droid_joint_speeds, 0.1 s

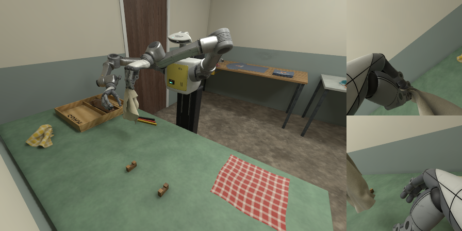R joints 81 62 -87 92 -71 9 -139, 701 -57 965, 3 77 -64, 98 9 17, 53, tips 13 16 134, 25 86 135, 7 86 135, -12 86 131. L joints 125 63 -113 114 58 -50 91, 724 140 1142, 34 -2 -94, -94 6 -34, 0, tips 18 -48 133, 28 -57 137, 6 -46 133, -11 -52 132. Torso joints 604. Base. Camera 1196 766 1410, -70 -52 -50, -61 79 3

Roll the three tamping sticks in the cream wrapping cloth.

[0.00, 0.00, 0.00, 0.00, 0.00, 0.00, 0.00, 0.49, 0.000, 0.000, 0.000, 0.000, 0.000, 0.000, 0.000, 0.000, 0.000, 0.000, 0.000, 0.000, 0.00, 0.00, 0.00, 0.00, 0.00, 0.00, 0.00, 1.00, 0.000, 0.000, 0.000, 0.000, 0.000, 0.000, 0.000, 0.000, 0.000, 0.000, 0.000, 0.000, 0.000, 0.000, 0.000, 0.00]
